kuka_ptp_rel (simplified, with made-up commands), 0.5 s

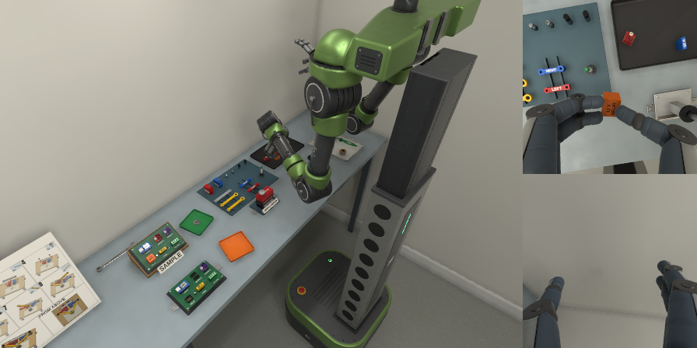R joints 10 15 135 0 -112 0, 615 -314 463, 96 -17 -21, 20 -4 98, 126, tips 0 -75 146, 12 74 147, -12 74 147. L joints -18 -1 112 39 -95 102, 449 33 145, 16 -3 -99, -20 -98 0, 14, tips 0 15 129, 12 -16 131, -12 -15 131. Torso joints 752. Base. Camera -357 946 1077, 53 -54 -65, -72 -70 -1

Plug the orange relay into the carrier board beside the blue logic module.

R: PTP_REL {A1 -0.06, A2 0.10, A3 -0.29, A4 -0.05, A5 0.13, A6 0.02}
L: PTP_REL {A1 22.65, A2 -11.06, A3 9.63, A4 -10.14, A5 -9.21, A6 -42.55}
L: GRIP(0.0)
L: SET_thumb({thumb_x 0.0, thumb_y -2.0, thumb_z -2.0})
L: SET_index({index_x 0.0, index_y 2.0, index_z -1.0})
L: SET_middle({middle_x 0.0, middle_y 2.0, middle_z -1.0})
